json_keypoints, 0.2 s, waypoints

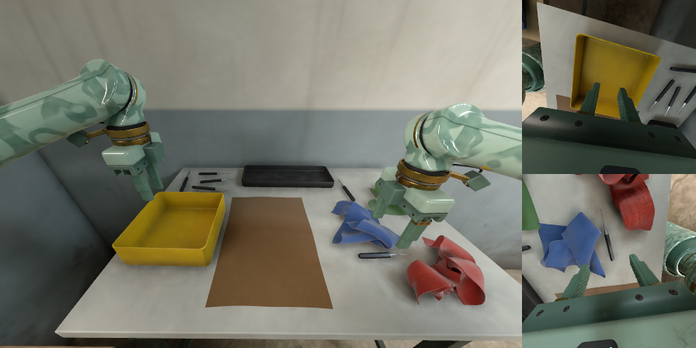R 488 -281 947, 0 0 -100, -100 -3 0, 71. L 552 253 1000, 0 1 -100, 100 0 0, 33. Base. Head 0 32. Camera 225 0 1244, 85 0 -52, 0 -100 0
{"right": {"points": [487.9, -281.2, 1067.1, 533.3, -279.9, 947.1, 442.4, -282.8, 947.1]}, "left": {"points": [551.7, 251.9, 1120.0, 578.1, 252.8, 1000.0, 525.2, 252.7, 1000.0]}, "base": [0.0, 0.0, 0.000], "head": [0.000, 0.551]}

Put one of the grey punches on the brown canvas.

{"right": {"points": [487.7, -281.6, 1038.3, 524.1, -280.2, 918.4, 452.2, -282.6, 918.1]}, "left": {"points": [553.0, 252.9, 1120.5, 578.6, 253.0, 1000.4, 525.6, 252.7, 1000.7]}, "base": [-0.1, -0.3, 0.000], "head": [-0.002, 0.551]}
